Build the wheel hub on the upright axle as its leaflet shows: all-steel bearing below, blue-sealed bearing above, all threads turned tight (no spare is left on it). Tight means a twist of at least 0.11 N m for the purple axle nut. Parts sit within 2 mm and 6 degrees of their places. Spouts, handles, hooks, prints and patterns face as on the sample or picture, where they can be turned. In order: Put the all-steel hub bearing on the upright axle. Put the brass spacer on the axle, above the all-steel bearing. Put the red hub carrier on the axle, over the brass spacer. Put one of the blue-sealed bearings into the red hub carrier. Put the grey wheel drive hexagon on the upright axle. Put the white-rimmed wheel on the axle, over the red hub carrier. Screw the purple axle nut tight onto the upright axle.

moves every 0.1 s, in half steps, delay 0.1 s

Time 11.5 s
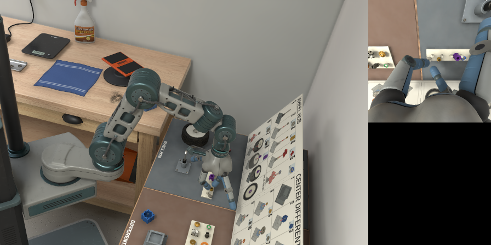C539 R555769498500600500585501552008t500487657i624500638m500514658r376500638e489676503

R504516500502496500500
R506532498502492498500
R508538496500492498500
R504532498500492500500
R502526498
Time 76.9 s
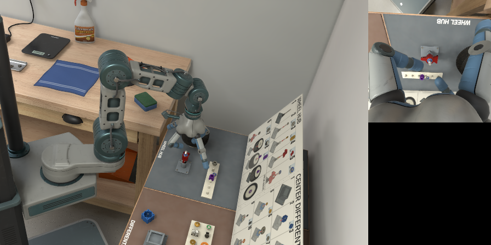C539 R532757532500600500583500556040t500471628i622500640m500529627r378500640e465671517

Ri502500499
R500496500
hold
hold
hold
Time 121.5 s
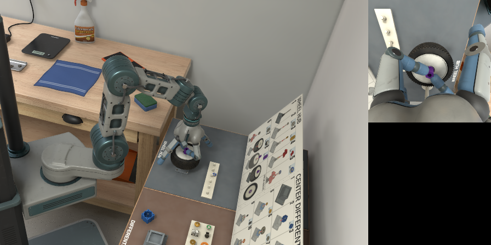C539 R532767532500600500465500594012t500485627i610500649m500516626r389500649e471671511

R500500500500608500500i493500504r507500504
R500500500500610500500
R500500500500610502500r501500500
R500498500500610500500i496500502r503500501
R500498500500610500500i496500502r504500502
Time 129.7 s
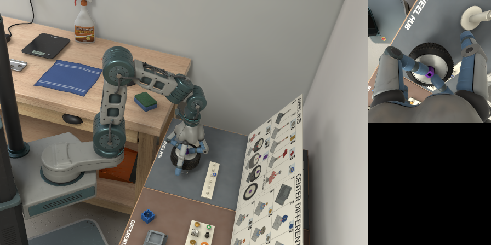C539 R532767533500600500588500453014t500484627i598500656m500516626r395500652e468671525

R500498500500614500500
R500500500500614500500
R500500500500612498500
R500498500500608498500
R500498500500590500500r502500501
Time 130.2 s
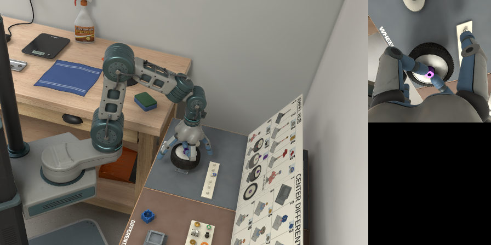C539 R532767533500600500505500400014t500484627i598500656m500516626r399500655e467671530

R498500500500568500500
R500498500500536500500
R500498500500512500500
hold
hold
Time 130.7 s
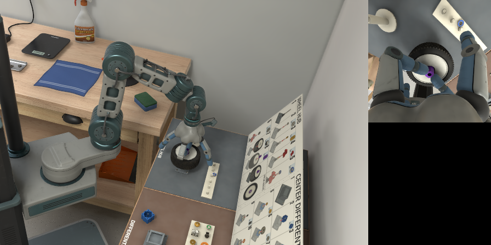C539 R532767532500600500465500406014t500484627i597500656m500516626r401500655e467671531

R500500500500532500500
R500500500500568500500
R498498500500584500500
R500498500500578500500
R500500500500550500500
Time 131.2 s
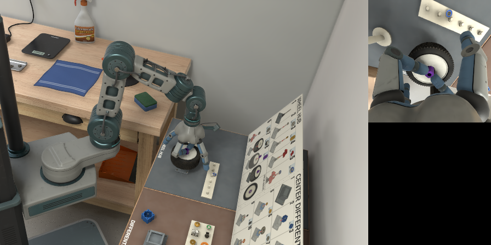C539 R532767532500600500427500432014t500483627i597500656m500516626r401500655e467672533

hold
hold
hold
R500498500500494500500t500503498m500496497
R500498500500482500500t500499500m500499500
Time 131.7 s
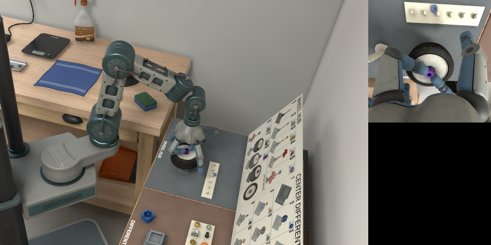C539 R532767532500600500418500443014t500483627i597500656m500516626r401500656e467672533

R500498500500446500500t500498500m500502500
R500498500500410500500t500496500m500504500
R500498500500392500500m500503499e499498478
R500500500500390500500i503500498r497500498
R500500498500388500500i514500492m500501500r486500492
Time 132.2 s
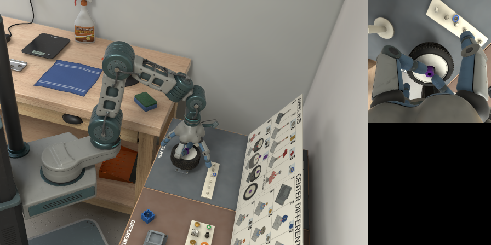C539 R532767533500600500470500404022t500479627i598500656m500520627r401500655e467671530

R500500500500388500500i515500491r485500491
R500500500500388500500i515500491m500501501r486500491
R500500500500390500500i515500489r491500493
R500500500502390500500i512500491r493500495
R500500500500388500500r494500495
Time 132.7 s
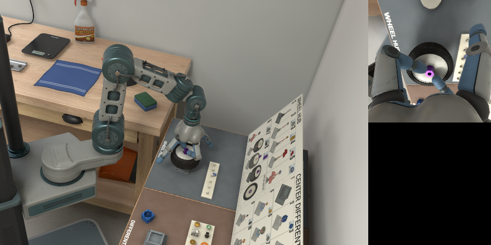C539 R532767532500600500565499424023t500479627i617500644m500521627r384500645e467671525

R500500500500388500500i504500496r494500495
R500500500500390502500i502500498r495500495
R500500500500390502500
R500500500500390500500
R500500500500388500500
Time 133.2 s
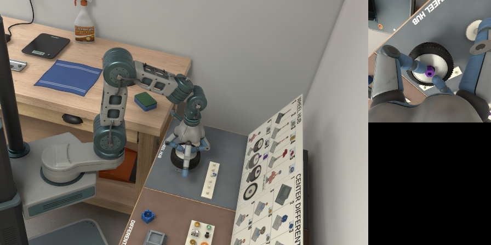C539 R532767532500600500599500516023t500479627i624500638m500521627r377500639e468671519

R500500500500388500500
R500500500500390500500
R500500500500396500500t500505500m500495500
R500500500500418500500
R500500500500450500500t500505500m500495500
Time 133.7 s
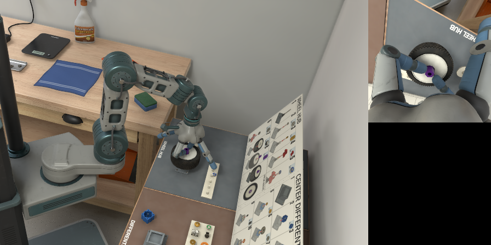C539 R532767533500600500542500591019t500481627i624500638m500519627r376500639e470671514

R500500500500484500500t500505500m500495500
R500500500500514500500t500501499m500499499
R500500500500548500500t500502497i496500504m500495495r502500502
R500500500500574500500t500504495i493500506m500492492r506500505
R500500500500586500500t500505495r507500506
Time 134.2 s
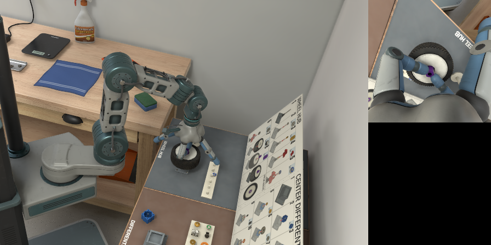C539 R532767532500600500550500587013t500484627i623500639m500516627r377500639e469671516

R500500500500588500500t500505496i493500505m500492493r507500506
R500500500500588500500i493500505r507500505
R500500500500588500500i493500505r507500505
R500500500500588500500i493500505r507500505
R500500500500586500500i493500505r507500505
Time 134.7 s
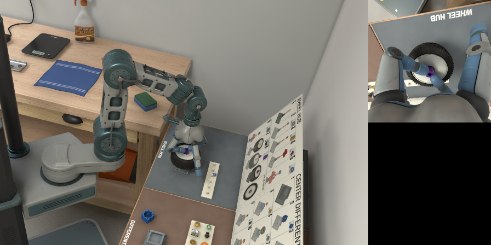C539 R532767533500600500597500525012t500485626i612500647m500515626r388500648e468671520

R500500500500576500500i493500504r507500505
R500500500500560500500i493500504r505500503
R500500500500536500500i493500504r501500500
Ri492500504m500493495r498500499
Rr501500500
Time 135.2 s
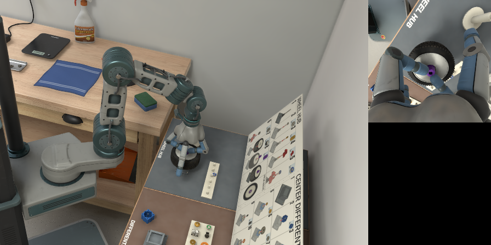C539 R532767532500600500596500473011t500484627i602500654m500515625r395500652e467671522

Rr503500502
Rm500493496r501500501
R502502506500516500500r502500501
R502502506500550500500t500506496r500500499
R502502506500574502500r498500499
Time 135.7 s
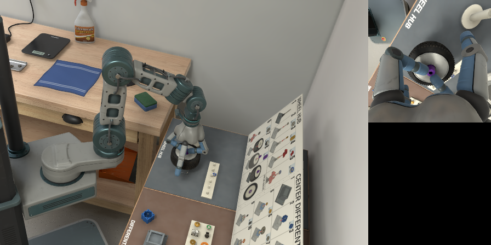C539 R532767532500600501593500464011t500484627i597500656m500515626r396500653e467671523

R504502506498582502500r501500500
R506502508498564500500t500505496r504500502
R504502504500534500500t500504497m500495497r501500500
R504504502500510500500t500502499i503500499m500497498r501500500
Rt500501500i507500497m500498499r498500499
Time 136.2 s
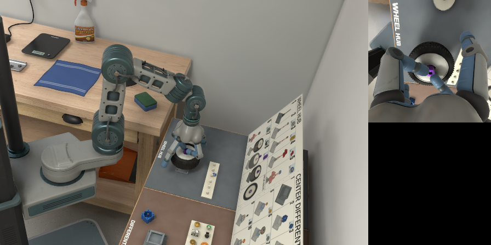C539 R532767532500600501563500423010t500486626i597500656m500515626r398500654e467671526

Ri508500496r497500498
R504504502500504500500i508500495m500498499r494500497
R502504502500532500500t500501500i508500495r493500496
R502504502500564500500i507500495r493500496
R502504502500580500500
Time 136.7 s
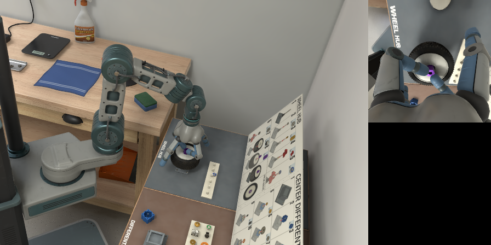C539 R532766532500600500551500414012t500485626i608500650m500516627r391500650e467671527

R504504502500578500500i504500498r496500497
R506504500500550500500r496500496
R506504500498520500500i502500499r496500497
Ri502500498r499500499
R504506498500500502500i504500497
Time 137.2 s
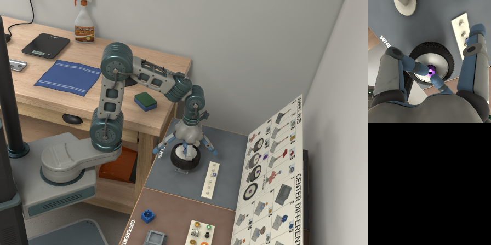C539 R532766533501600500508500400012t500485626i614500647m500516627r385500645e466671529

Ri501500499
hold
R502506498500522500500
R502506498500562500500
R502506498500594500500
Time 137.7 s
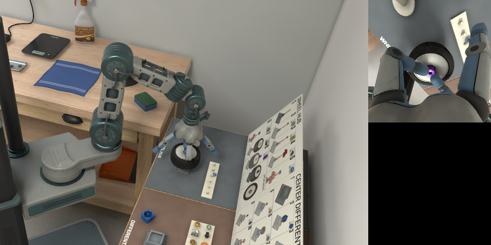C539 R532766533500600500496500400011t500485625i615500646m500515627r386500646e466671530

R502504498500604500500
R502504498500606500500
R500506498500606502500
R498508500500584502500
R498508500500542500500
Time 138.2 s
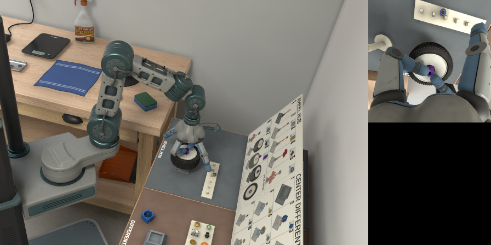C539 R533766532500600500418500443011t500485626i615500646m500515626r386500646e467672534

R498506502500512500500
R500506500
hold
Rt500500501i499500500m500499500
R500506500500492500500t500500501i499500500
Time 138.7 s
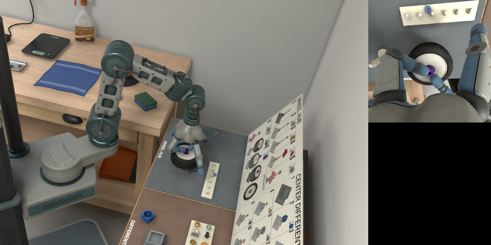C539 R532766532500600500412500453011t500485626i614500646m500515625r386500646e466672534

R500506500500480500500t500499500i501500500m500501500
R500506500500444502500t500497500i501500500m500503500
R500506500500408502500t500495500m500505500e505498480
R500504500500390500500
R500502500500386500500
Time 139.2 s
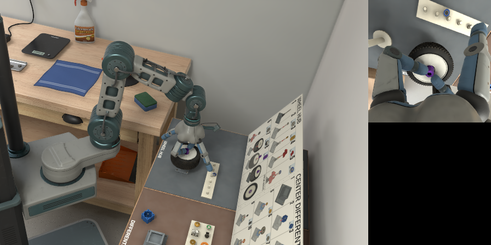C539 R532767532500600500451500413019t500481626i615500646m500519625r386500646e467672531

R498500502500388500500t500499501i503500497m500502501r496500497
R500500502500388500500t500499501i506500495m500501502r493500495
R500500498500388500500i507500494m500501502r492500494
R500500498500390500500t500499501i506500495r494500495
R500500500500390500500i504500496m500501501r496500497
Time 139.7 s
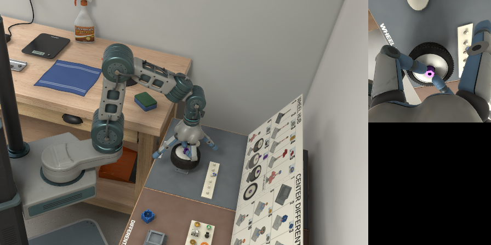C539 R532767532500600500549500413022t500479627i621500641m500521627r378500640e467671527

R500500500500388500500
R500500500500388502500
R500500500500390502500i501500499r499500499
R500500500500390500500
R500500500500390500500
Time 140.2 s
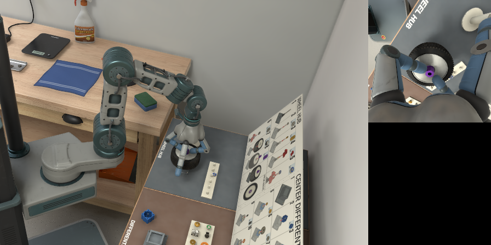C539 R532767532500600500600500495023t500479627i624500638m500521627r376500639e468671521

R500500500500388500500
R500500500500388500500
R500500500500390500500
R500500500500394500500t500505500m500495500
R500500500500418500500
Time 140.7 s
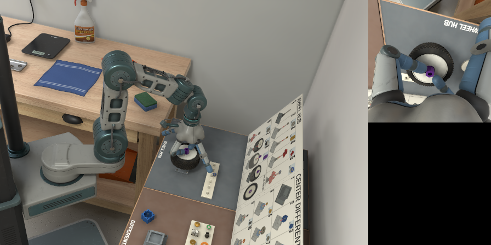C539 R532767532500600500558500582022t500480627i624500638m500521627r376500638e469671516

R500500500500450500500t500505500m500495500
R500500500500486500500t500505500m500499500
R500500500500516500500t500501499m500498498
R500500500500548500500t500502497i498500502m500495495r502500502
R500502502500574500500t500504495i495500504m500491492r506500505
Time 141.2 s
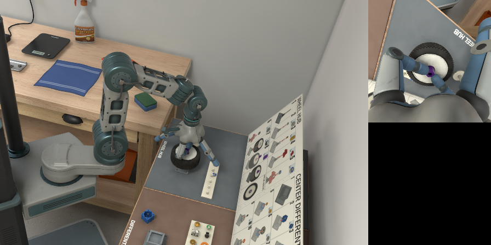C539 R532767532500600500553500585015t500484627i624500638m500518628r376500639e469671515

R500502500500586500500t500505495i493500506m500491492r507500506
R500500500500588500500i493500505m500491494r507500506
R498500502500588502500i493500505m500492495r507500505
R498500504500588500500i493500505r507500505
R498502502500588500500t500504498i493500505m500495497r507500505
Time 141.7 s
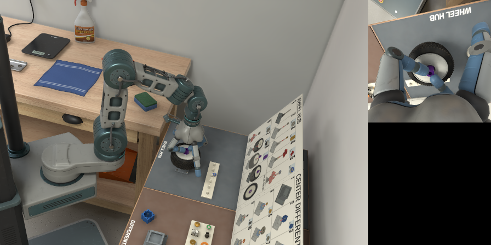C539 R532767532500600500598500522010t500486625i614500645m500514625r387500647e468671520

R500504500500584500500t500502500m500497498r507500505
R500506500500576502500i496500503
R502506500500562500500t500501501i497500503m500497498r501500501
R502508500500536500500t500500501i499500501m500498499r496500497
Ri502500499m500498500r493500495
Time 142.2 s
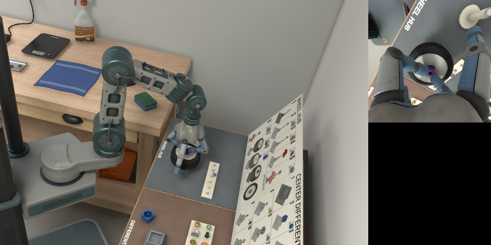C539 R532766533500600500593500464011t500485625i608500650m500516626r392500651e467671523

Ri504500497r493500495
Rr497500497
hold
R500508500498520500500i503500498r498500499
R500508500500558500500r499500499
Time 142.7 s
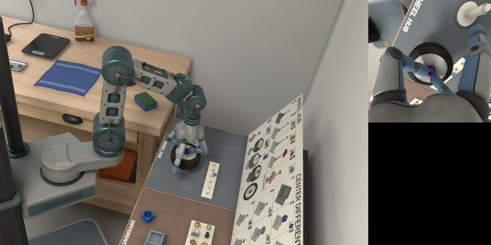C539 R532766532500600500591500458011t500485625i612500647m500515626r386500646e467671524

R500508500500584502500i503500498
R500506500500594502500
R500506500500596500500r499500499
R500506500500596500500
R500506500500596500500
